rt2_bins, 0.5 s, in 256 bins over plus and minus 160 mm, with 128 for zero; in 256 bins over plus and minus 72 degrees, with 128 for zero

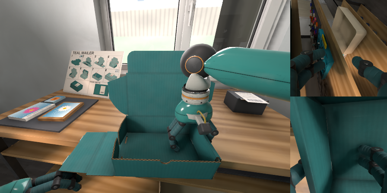R 458 -86 803, 1 -10 -100, -10 99 -10, 65, tips 0 -41 145, 12 41 146, -12 41 146. L 338 236 703, 45 -77 -45, -27 37 -89, 45, tips 0 31 146, 12 -31 146, -12 -31 146. Base. Head 8 24. Camera 199 13 1065, 91 13 -41, 14 -99 0

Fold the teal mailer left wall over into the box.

0 128 128 128 128 128 128 110 128 128 128 128 128 128 128 128 128 146 125 184 129 127 127 163 128 128 128 128 128 128 128 128 128 128 128 128 128 128
